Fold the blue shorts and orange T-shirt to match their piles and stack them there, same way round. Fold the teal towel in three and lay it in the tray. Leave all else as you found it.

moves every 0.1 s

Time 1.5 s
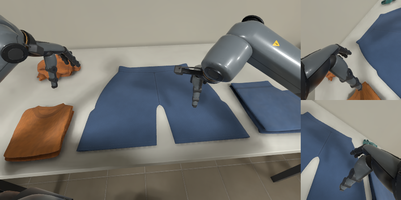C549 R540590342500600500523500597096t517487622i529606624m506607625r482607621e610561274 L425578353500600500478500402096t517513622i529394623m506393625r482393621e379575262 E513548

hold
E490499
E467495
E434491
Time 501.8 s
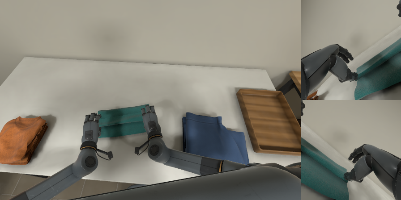C557 R495669340490573568484431571046t517516624i526578625m506578624r485578621e579615260 L436669330489572568506569428046t517485624i526422625m506422625r485422621e394601225 E491556

R500494499495500499500t500497500i500503500m500503500r500503500 L502495498494501499500t500503500i500497500m500497500r500497500
R500493501490499498500t500498500i500501500m500501500r500501500 L502493501490502499500t500501500i500498500m500499500r500498500
R499491502487498498500t500495500i500504500m500504500r500504500 L503491503488502499500t500504500i500496500m500496500r500496500
R498490503487498497500t500497500i500502500m500502500r500502500 L503490504487502498500t500502500i500498500m500498500r500498500
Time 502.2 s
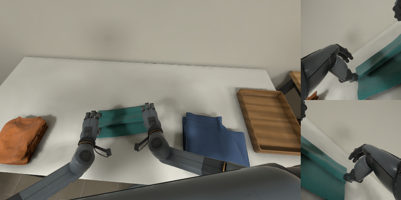C557 R495666340491581558481441579051t517513624i527580625m506581624r484581621e581615257 L436667330491581559505559419051t517487624i527419625m506419625r484419621e392599223 E491556

R497491503487498497500t500494500i501506500m500506500r499506500e502499502 L503490505486503498500t500506500i501494500m500494500r499494500
R496491504487498498500t500498500i500502500m500502500r500502500 L502491506486503498500t500502500i500498500m500498500r500498500
R496493504486497497500t500494500i501506500m500506500r499506500 L503493506487502498500t500506500i501494500m500494500r499494500
R497495504486497497500t500498500i500502500m500502500r500502500 L503495505486502499500t500503500i500498500m500497500r500498500
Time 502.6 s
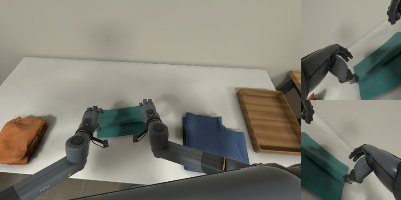C557 R493663341493592537475462589064t517507624i527587625m506587625r484587621e582615259 L438663332496592539503539408064t517493624i527413625m506413625r484413621e388595225 E491556

R497496504487498497500t500495500i500504500m500504500r500504500 L502497505486502499500t500505500i500496500m500496500r500496500
R497499504486498497500t500497500i500503500 L502499505486502498500
R497500505486498497500 L502501506486502498500m500498500
R497501505487498497500m500501500 L502502506487502499500r500499500
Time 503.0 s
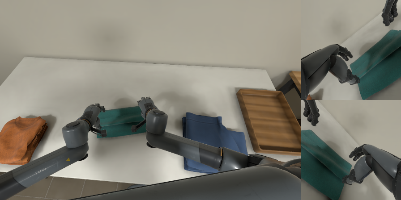C557 R492663342495598520472480594069t516504624i527590625m506590624r484590621e580614265 L439663334499598521501521402069t517496624i527411625m506410625r484410621e384590235 E491556

R497502505487498498500 L501502506487502499500
R498504505487498498500 L501503506487502498500
R498504506488498497500e494495521 L502504506487502498500
R498505506488498497500 L502505505488502499500
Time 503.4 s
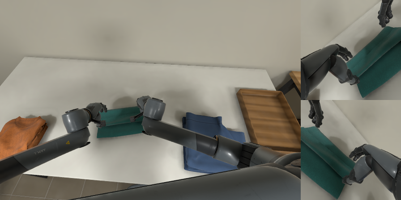C557 R491664344499600498468501595070t516503624i528590625m506590624r484590621e577612274 L439664336501600499497499400070t517497624i527411625m506410625r484410621e383586245 E491556

R498505505489498498500 L501505506489502499500e500490523
R498506505489498498500 L501506506489502498500
R498506505490499498500 L501506506489502498500
R498506505491499498500 L502506505491501499500
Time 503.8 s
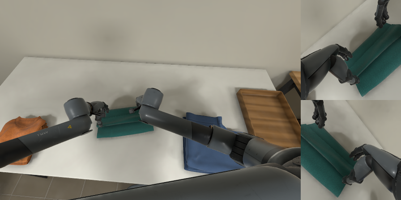C557 R490667346503598482466518592070t516503624i528590625m506590624r484590621e573610280 L440667338503598483494483402070t517497624i527411625m506410625r484410621e384582254 E491556

R499504503495499499500 L501504503495501500500
L500501501498500500500
L500499500
hold
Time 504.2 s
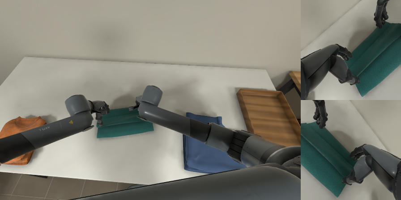C557 R490668346503598479465520592070t516503624i528590625m506590624r484590621e571610282 L440668339503598479494480402070t517497624i527411625m506410625r484410621e384582257 E491556

hold
hold
hold
L500501500
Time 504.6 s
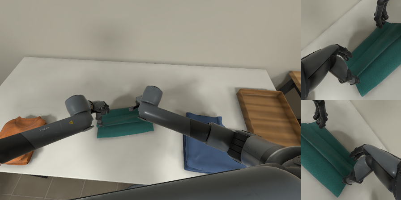C557 R490668346503598479465520592070t516503624i528590625m506590624r484590621e572610282 L440668339503598480494480402070t517497624i527411625m506410625r484410621e385582257 E491556

hold
L500500500
hold
hold
R500504502 L500504501
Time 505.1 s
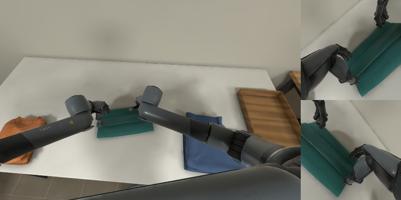C557 R490668346503598479465520592070t516503624i528590625m506590624r484590621e572610282 L440668339503598480494480402070t517497624i527411625m506410625r484410621e385582257 E491556

R500508503 L500507502
R500510502 L500509502
R500510502 L500509502
R500508501 L500508501
